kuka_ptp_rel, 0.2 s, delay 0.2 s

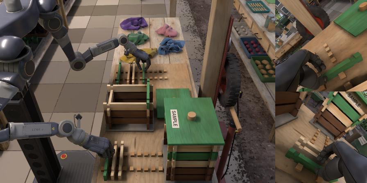R joints 100 67 -133 112 3 -31 64, 391 -310 73, 16 0 -99, 99 2 16, 15, tips 15 32 125, 24 62 125, 6 62 125, -10 40 66, -21 39 59. L joints 39 22 -15 80 22 -65 -25, 542 374 73, 5 0 -100, -100 -2 -5, 16, tips 16 -31 125, 24 -62 126, 7 -62 126, -10 -40 66, -22 -39 59. Torso joints 721. Base. Camera 597 -1029 1025, -5 77 -63, 100 4 -3

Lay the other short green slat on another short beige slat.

R: PTP_REL {A1 0.27, A2 -1.69, A3 -0.56, A4 -1.66, A5 -1.25, A6 0.68, A7 -0.26}
R: GRIP(15.2)
L: GRIP(15.9)
